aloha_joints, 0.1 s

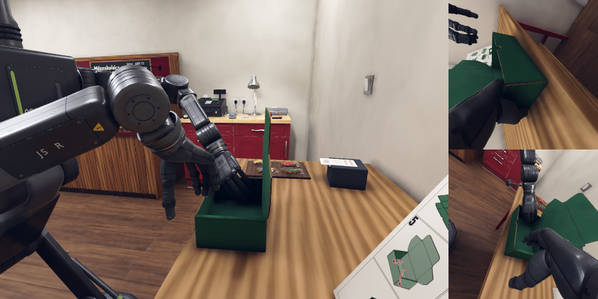R joints 58 32 -42 81 81 -83 -43, 533 -152 984, 3 -1 -100, 23 97 0, 84, tips 15 -3 124, 21 96 126, 4 97 125, -13 96 122, -27 94 107. L joints 86 33 -117 82 58 -14 -18, 605 121 871, 61 14 -78, -14 99 7, 5, tips 11 -42 124, 20 -62 124, 4 -62 124, -13 -62 121, -27 -62 109. Torso joints 340. Base. Camera 691 -535 1189, -20 95 -25, 98 20 -2
[1.508, 0.571, -2.050, 1.427, 1.008, -0.242, -0.313, 0.05, 0.011, -0.042, 0.124, 0.020, -0.062, 0.124, 0.004, -0.062, 0.124, -0.013, -0.062, 0.121, -0.027, -0.062, 0.109, 1.016, 0.557, -0.725, 1.411, 1.409, -1.457, -0.755, 0.88, 0.015, -0.003, 0.124, 0.021, 0.096, 0.126, 0.004, 0.097, 0.125, -0.013, 0.096, 0.122, -0.027, 0.094, 0.107, 0.340, 0.000, 0.000, 0.000]

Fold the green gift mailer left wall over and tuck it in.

[1.674, 0.391, -2.429, 1.286, 1.371, 0.028, -0.402, 0.00, 0.016, -0.058, 0.118, 0.020, -0.054, 0.123, 0.004, -0.060, 0.123, -0.013, -0.060, 0.121, -0.027, -0.062, 0.109, 1.015, 0.576, -0.712, 1.401, 1.425, -1.474, -0.733, 0.88, 0.015, -0.003, 0.124, 0.021, 0.096, 0.126, 0.004, 0.096, 0.126, -0.013, 0.097, 0.122, -0.027, 0.097, 0.106, 0.340, 0.000, 0.000, 0.000]
